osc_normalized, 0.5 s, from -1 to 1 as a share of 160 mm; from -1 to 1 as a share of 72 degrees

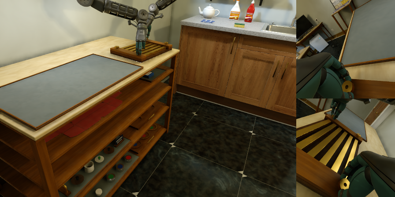R 267 -181 882, 1 0 -100, -29 96 -1, 21, tips 14 29 125, 24 63 126, 7 66 126, -11 43 55. L -18 82 882, -1 -1 -100, 82 -58 0, 21, tips 15 -25 124, 24 -62 125, 6 -61 126, -10 -42 56. Base. Camera -1089 826 1295, 68 -53 -50, -59 -80 5

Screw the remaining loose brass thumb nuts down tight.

[-0.005, 0.001, 0.001, 0.001, 0.003, 0.055, 0.50, -0.021, -0.117, 0.031, 0.007, 0.055, 0.013, 0.006, 0.058, 0.015, 0.000, 0.000, 0.000, 0.000, 0.000, 0.000, 0.001, 0.006, 0.053, 0.50, -0.006, 0.103, 0.024, 0.010, -0.068, 0.018, 0.004, -0.065, 0.025, 0.000, 0.000, 0.000, 0.000, 0.000, 0.000]
